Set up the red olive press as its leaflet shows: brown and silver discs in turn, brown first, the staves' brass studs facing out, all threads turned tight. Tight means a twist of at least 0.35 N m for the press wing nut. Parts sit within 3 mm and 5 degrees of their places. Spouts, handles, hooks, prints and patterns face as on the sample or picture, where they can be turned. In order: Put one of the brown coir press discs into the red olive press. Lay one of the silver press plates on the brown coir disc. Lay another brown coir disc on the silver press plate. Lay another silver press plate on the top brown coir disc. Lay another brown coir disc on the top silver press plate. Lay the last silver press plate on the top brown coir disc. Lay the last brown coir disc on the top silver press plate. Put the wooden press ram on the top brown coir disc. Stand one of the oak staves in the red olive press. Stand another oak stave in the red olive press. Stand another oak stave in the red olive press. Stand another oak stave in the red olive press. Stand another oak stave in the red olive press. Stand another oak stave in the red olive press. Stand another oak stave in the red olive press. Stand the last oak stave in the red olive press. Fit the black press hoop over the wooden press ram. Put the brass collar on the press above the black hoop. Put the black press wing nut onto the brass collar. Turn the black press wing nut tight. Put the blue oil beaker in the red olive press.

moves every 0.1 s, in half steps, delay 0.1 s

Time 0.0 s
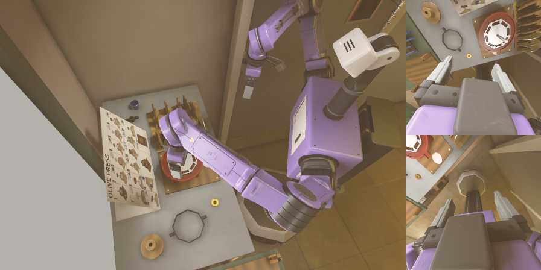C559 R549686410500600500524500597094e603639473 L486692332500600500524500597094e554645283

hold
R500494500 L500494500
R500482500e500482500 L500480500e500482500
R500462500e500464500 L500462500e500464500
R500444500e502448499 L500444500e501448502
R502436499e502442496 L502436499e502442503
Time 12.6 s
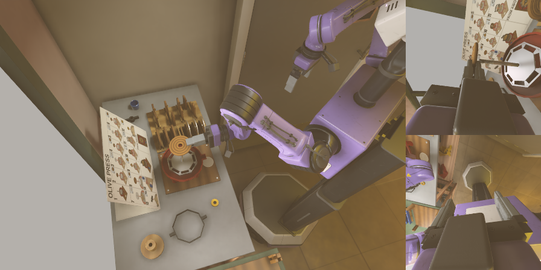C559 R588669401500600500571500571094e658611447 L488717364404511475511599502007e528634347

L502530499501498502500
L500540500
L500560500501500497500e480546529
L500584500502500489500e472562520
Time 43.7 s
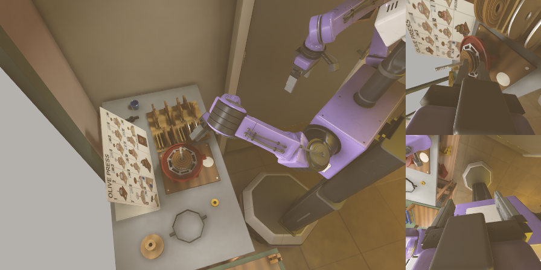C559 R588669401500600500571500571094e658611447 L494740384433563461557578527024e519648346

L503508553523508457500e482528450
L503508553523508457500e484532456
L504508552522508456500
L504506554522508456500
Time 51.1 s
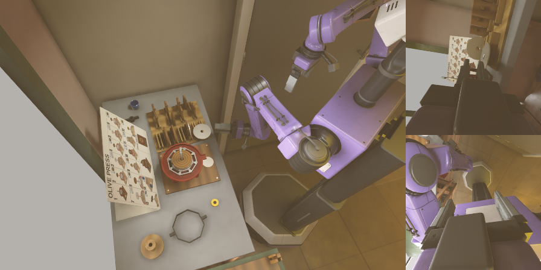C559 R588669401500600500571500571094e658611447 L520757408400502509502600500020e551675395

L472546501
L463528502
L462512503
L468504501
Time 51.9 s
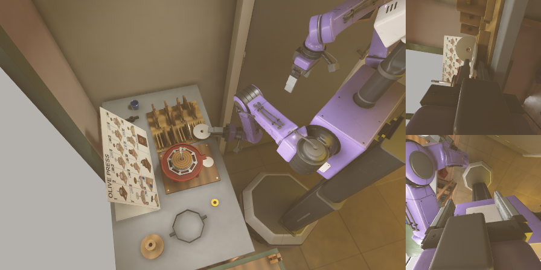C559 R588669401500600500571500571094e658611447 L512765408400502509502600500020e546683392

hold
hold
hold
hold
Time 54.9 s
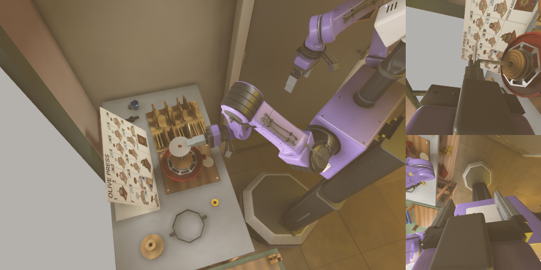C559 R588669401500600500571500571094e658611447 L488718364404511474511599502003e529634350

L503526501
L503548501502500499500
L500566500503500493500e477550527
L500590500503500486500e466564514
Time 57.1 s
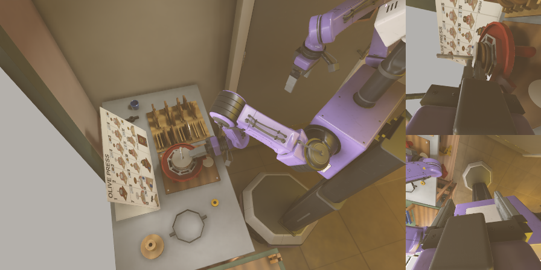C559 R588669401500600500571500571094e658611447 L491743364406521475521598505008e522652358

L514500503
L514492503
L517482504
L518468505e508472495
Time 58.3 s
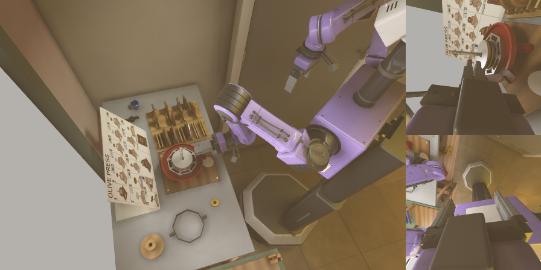C559 R588670401500600500571500571094e658611447 L496737366406522475521598506008e525647359

L478508544510498463500e473494406
L474510552513500456500
L473508558514500455500
L473508558514500455500
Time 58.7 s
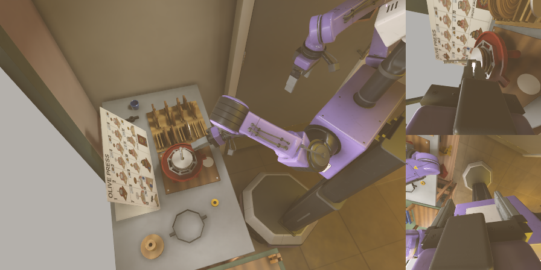C559 R588670401500600500571500571094e658611447 L493738372412541475539591511008e521645345

L475508558514500455521
L476508555513498454500e488516439
L476508555515498453500e488522451
L473508555515498453500e490524461
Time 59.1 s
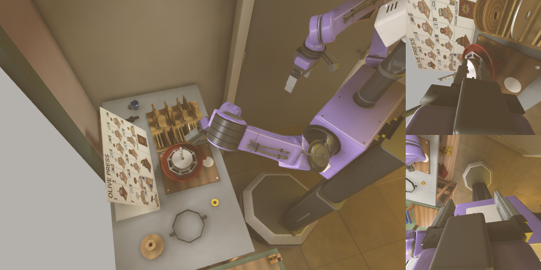C559 R588669401500600500571500571094e658611447 L489740382426564479561577518029e518647334

L473508555516500454500e491524475
L474506552514500455500e492524484
L473504550514500455500e491524494
L472504549514498455500e490528499
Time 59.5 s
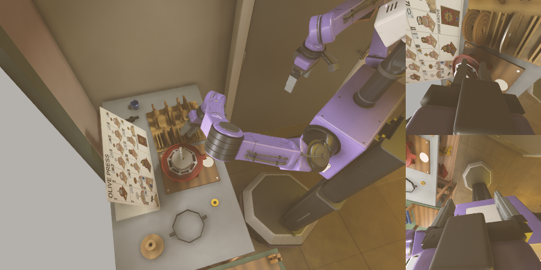C559 R588669401500600500571500571094e658611447 L484741391446583484579556525029e517651329

L470504545515498453500
L464504537513498454500
L459504528513500454500
L455506522514500455500
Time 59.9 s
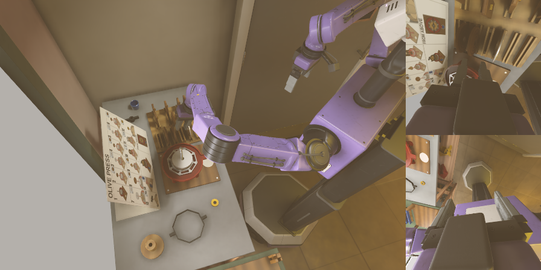C559 R588669401500600500571500571094e658611447 L479742399471595491591530530029e515656330

L454510517515500457500
L463520512513498468500
L477528508508500479500
L489524502504500491500
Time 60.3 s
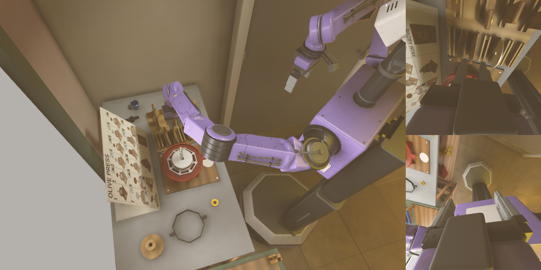C559 R588669401500600500571500571094e658611447 L472743402496600498595505531029e514662334

hold
L500502500
hold
hold
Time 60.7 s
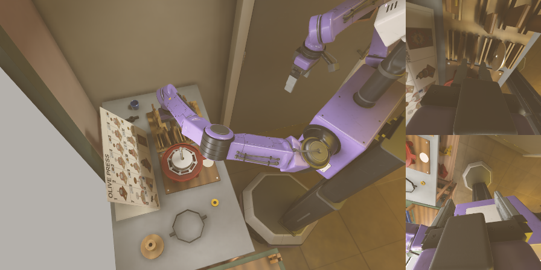C559 R588669401500600500571500571094e658611447 L470746402500600500595500531029e513664336

hold
L500516500
L501534502
L503546501
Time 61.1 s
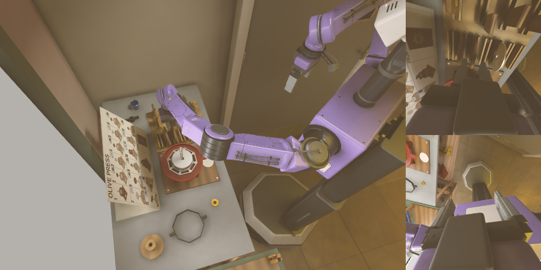C559 R588669401500600500571500571094e658611447 L470747403500600500595500531029e513664336

L500546500
L499532498
hold
hold
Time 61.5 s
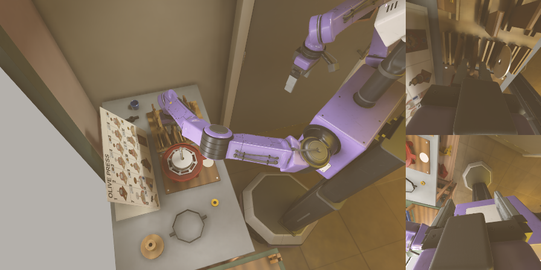C559 R588670401500600500571500571094e658611447 L470754402500600500595500531029e513667338

L501500502502500499471
hold
hold
hold
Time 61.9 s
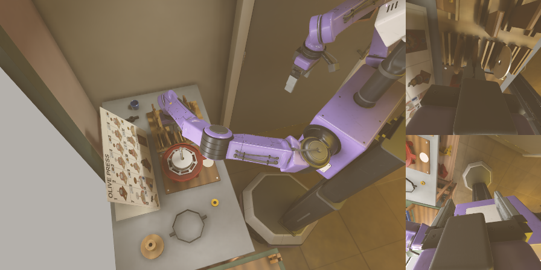C559 R588669401500600500571500571094e658611447 L470755403500600500595500531007e513668338

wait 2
L500480500e500494493
L500456500e502484485
L500418496498498504500e504466476
L501392487494498509500e507452470
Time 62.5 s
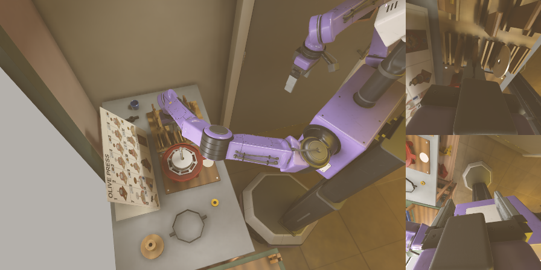C559 R588670401500600500571500571094e658611447 L470752403500600500595500531007e513667337

L503386475490496521500
L505398459484496531500
L506422449480494539500
L505440445479492542500
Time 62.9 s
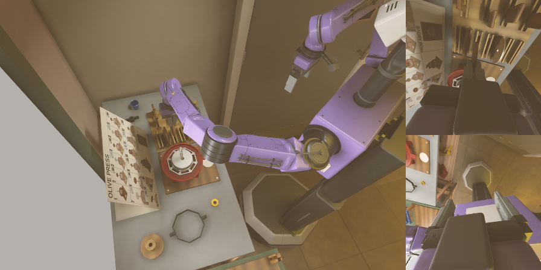C559 R588669401500600500571500571094e658611447 L470735399490599496594510533007e514658330

L504454443477492543500
L504462443477492543500e516466469
L504466443477494545500e514472474
L506468442477494545500
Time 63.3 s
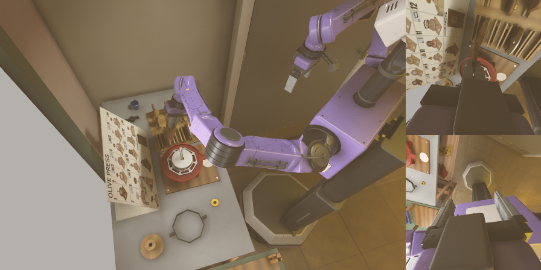C559 R588670401500600500571500571094e658611447 L471726390467593483587537534007e517650324

L507470444477492545500
L508470445478492544500
L512470448478492544500
L514470451477492543500e514468510
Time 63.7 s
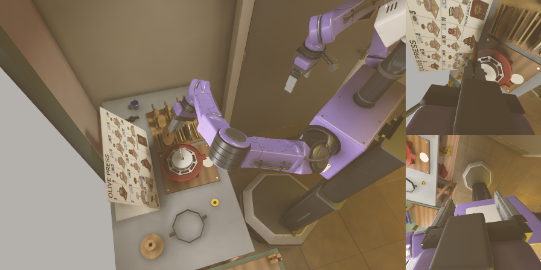C559 R588669401500600500571500571094e658611447 L472720380445578471572562531007e520645321

L518470453477492543500
L520470457477492543500
L524472459478494544500
L530472465477492545500
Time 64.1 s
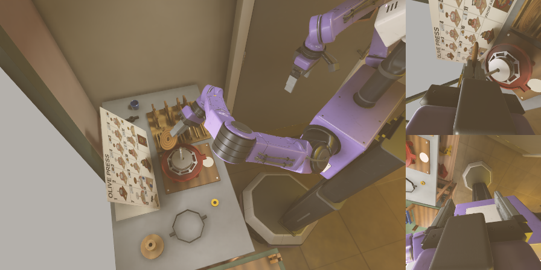C559 R588669401500600500571500571094e658611447 L475716372429558460553581524007e522640323

L538474471477492545500e528458586
L545478481478492544500
L550494485479492542500
L547512489480492539500
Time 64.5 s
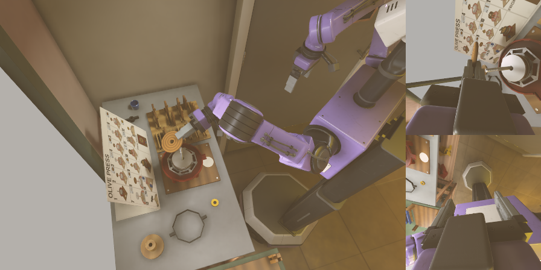C559 R588669401500600500571500571094e658611447 L481711367419532451529595515007e527632336

L538530493486494530500
L522540498492498517500e511532585
L509534499497500507500e498528542
Le494518516
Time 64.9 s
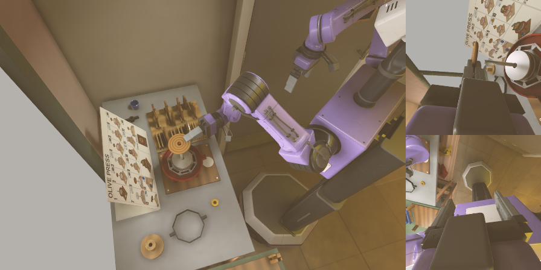C559 R588669401500600500571500571094e658611447 L488715366417511446509599506007e532635359

hold
hold
hold
hold
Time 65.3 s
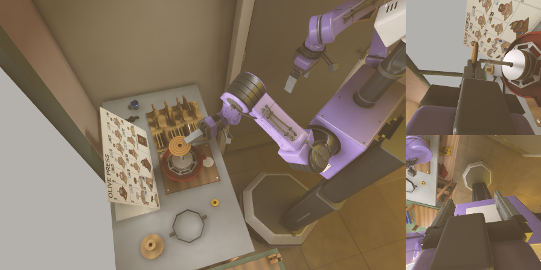C559 R588669400500600500571500571094e658611447 L487717365416511446509599506007e532635359

hold
L502510499
L501520497
L502532499
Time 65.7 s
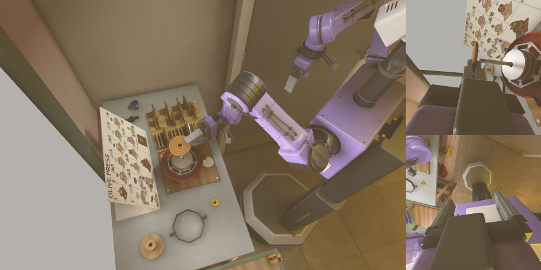C559 R588669401500600500571500571094e658611447 L487717365416511446509599506007e532635359

L500538500e487530517
L500556500504500495500e480540513
L500572500506500491500e472550504
L499588498510500486500e468556499
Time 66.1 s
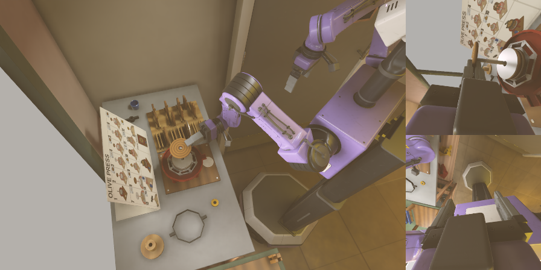C559 R588669401500600500571500571094e658611447 L488723365416511446509599506007e530640362

L499590498509500485500e468558494
L498576497509500487500e473550495
L498554497
L499528498
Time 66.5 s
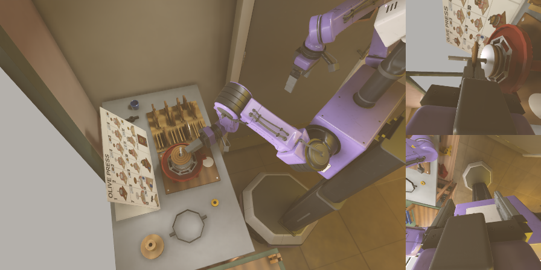C559 R588669401500600500571500571094e658611447 L487738365418520446517598511007e525650363

hold
L500502500
hold
hold
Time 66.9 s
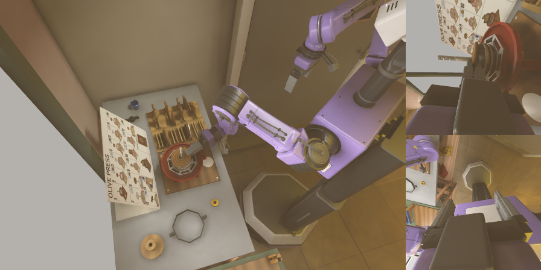C559 R588669401500600500571500571094e658611447 L487742365418522447518598512007e524652363

L500500500500500500510
L500500500500500500505
hold
hold
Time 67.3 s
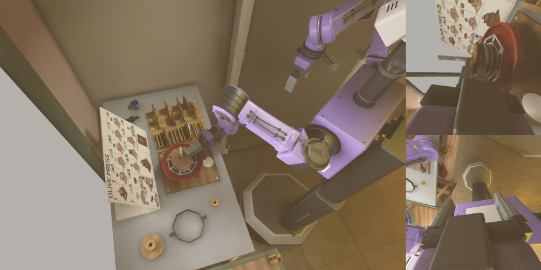C559 R588669401500600500571500571094e658611447 L487742365418522447518598512012e524652363

L504500502
L509500506
L516500511
L520500513
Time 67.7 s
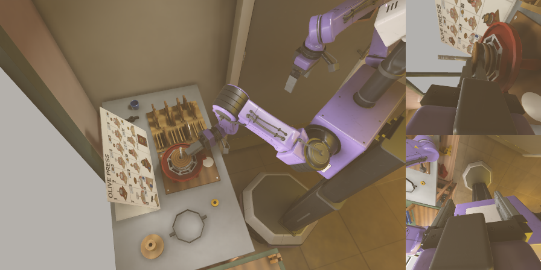C559 R588669401500600500571500571094e658611447 L488742365418522447518598512012e524652363

L521500515
L520500513
L516500511
L511498507
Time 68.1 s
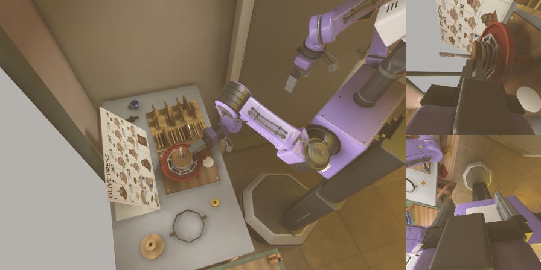C559 R588669401500600500571500571094e658611447 L491742368418522447518598512012e526652366

L510492508e503496501
L513480509e505486497
L514468508e507474493
L511456507e511464491
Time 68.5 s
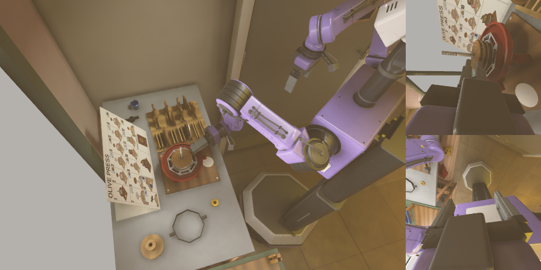C559 R588670401500600500571500571094e658611447 L493740369418522447518598512012e527651367

L508460505
L504474502
hold
hold
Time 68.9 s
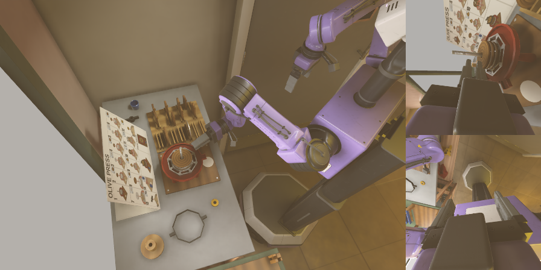C559 R588669401500600500571500571094e658611447 L495734370418522447518598512012e529646366

hold
hold
L498502508503502493500
L496504517506502484500
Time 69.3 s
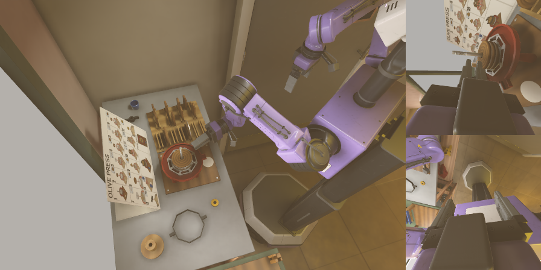C559 R588669401500600500571500571094e658611447 L494734370418522447518598512012e529646366

L493508526511504476500
L491510531514504470500
L489512538516506466500e464502421
L487512544520508461500e463512415
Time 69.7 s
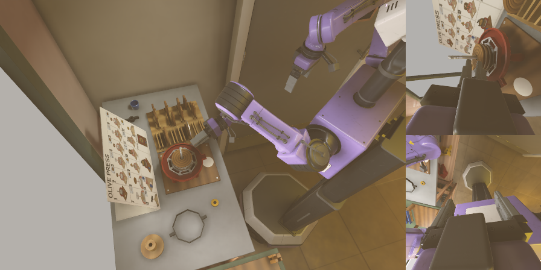C559 R588669401500600500571500571094e658611447 L493735374421536450531593517012e526645359

L487512546521508458500e464518414
L488512548522508456512e469520418
L488512548522508456500
L491514549522508456500
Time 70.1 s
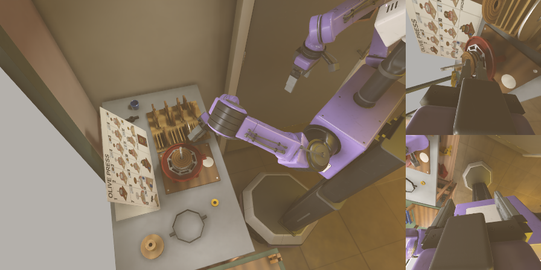C559 R588669401500600500571500571094e658611447 L491738382431560459554580526024e520647346

L491512549523508457500
L492512550523508457500
L492510550523508457500e486532459
L492510550522508456500
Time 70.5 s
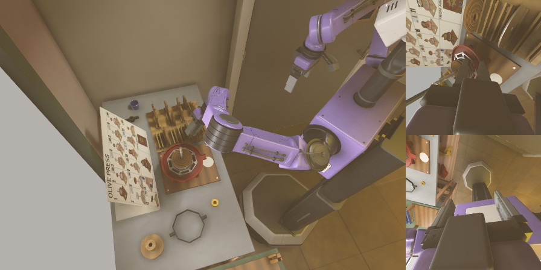C559 R588669401500600500571500571094e658611447 L490740390447580471573560532024e517651336

L493512549522508456500
L493510549522510456500
L494510551523510457500
L494510551523508457500
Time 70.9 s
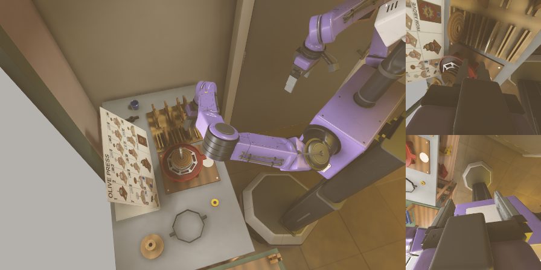C559 R588669401500600500571500571094e658611447 L489742399469594483587535534024e515656332

L497512552523508457500
L495514548521508458500e492540510
L496518538517506468500
L497522525512504478500
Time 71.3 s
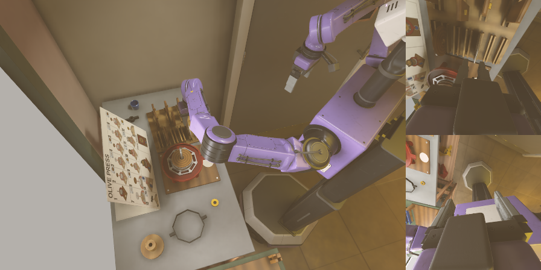C559 R588670401500600500571500571094e658611447 L488744407493600496594508533024e514661333

L499518513
hold
hold
L502498499500500500500
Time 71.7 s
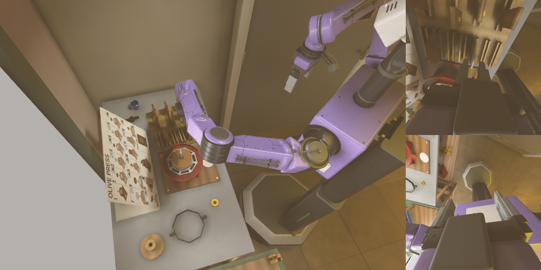C559 R588669401500600500571500571094e658611447 L487746410500600500595500532024e513665334

hold
L500500500
L500510500
L500524500
L502538499
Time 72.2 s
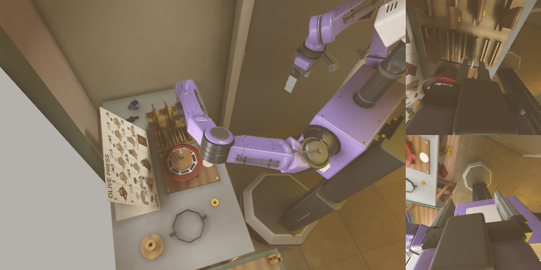C559 R588669401500600500571500571094e658611447 L487747409500600500595500532024e513665334

L500546500
L500540500
L500524500
hold
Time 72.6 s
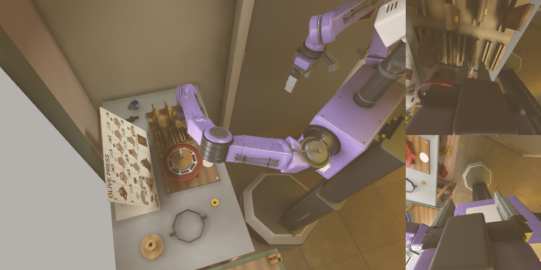C559 R588669401500600500571500571094e658611447 L488753409500600500595500532024e513668336

hold
L502500499500500500475
hold
hold
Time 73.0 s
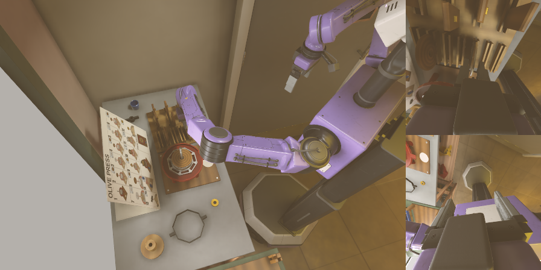C559 R588669401500600500571500571094e658611447 L488754409500600500595500532006e513668336

hold
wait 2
L500480500
L500460500
L498438497498500501500e502478485
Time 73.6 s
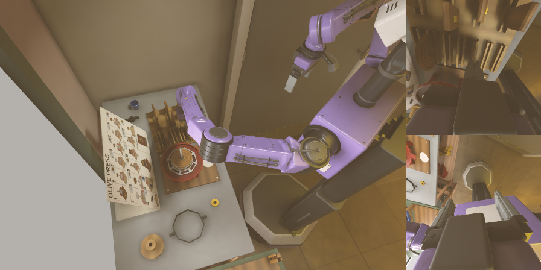C559 R588670401500600500571500571094e658611447 L488754409500600500595500532003e513668336

L495428489497498507500
L485430469492496517500
L473436451486494530500
L466446434480494539500
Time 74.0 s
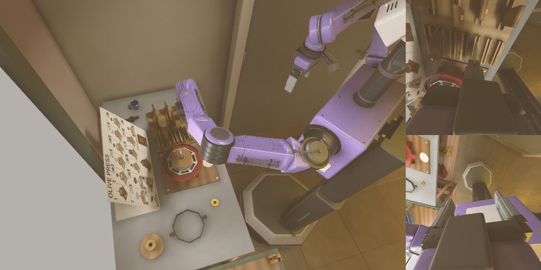C559 R588669401500600500571500571094e658611447 L487743408496600498595504532003e513663332

L461450427477494543500e510468463
L460452426477494545500
L460452426477492545500
L463454426477492545500
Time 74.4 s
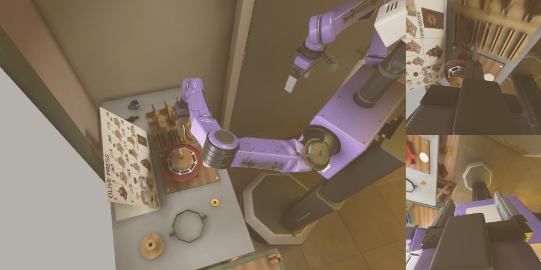C559 R588670401500600500571500571094e658611447 L481735396474596487589529534003e515657326

L465454425478492544500
L468456428478494544500e509484473
L471456431478494544500e507488474
L477456434477492545500e506486484
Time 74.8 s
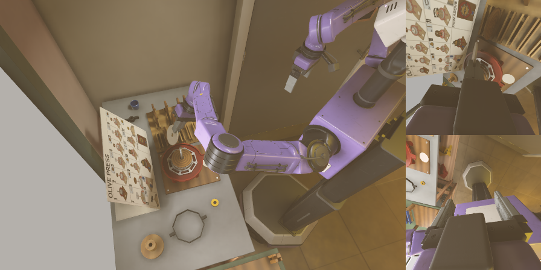C559 R588669401500600500571500571094e658611447 L474727384451583474577555532003e517653320

L482456438477492545500e507482493
L492458443477492545500e508478502
L501458450477492545500e508476509
L513460456477492545500
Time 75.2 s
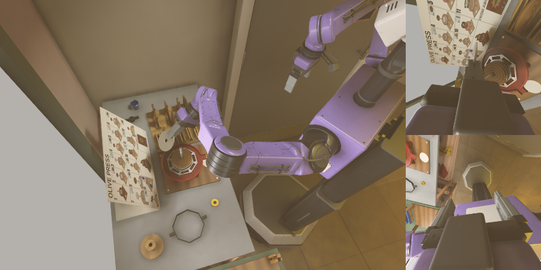C559 R588670401500600500571500571094e658611447 L471720373433564462558577526003e518651318

L527462464477492545500
L543468475478492544500
L560474486478492544500
L571488493477492543500
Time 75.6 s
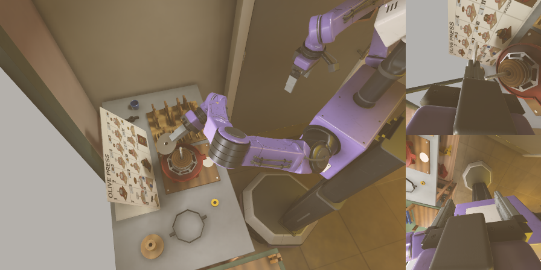C559 R588669400500600500571500571094e658611447 L475714367421539453535592518003e520644323

L572504497478494540500e541460659
L556526498484496531500e532488636
L534538497490496518500e517516598
L515534498495498508500e504520552
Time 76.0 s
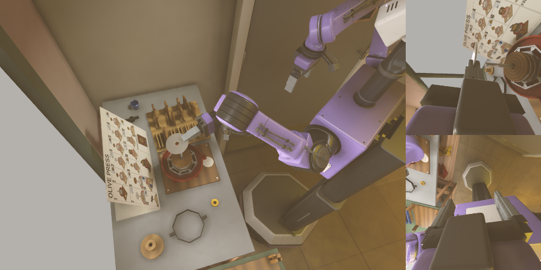C559 R588669401500600500571500571094e658611447 L486713366416514447512599507003e526637347

hold
hold
hold
hold
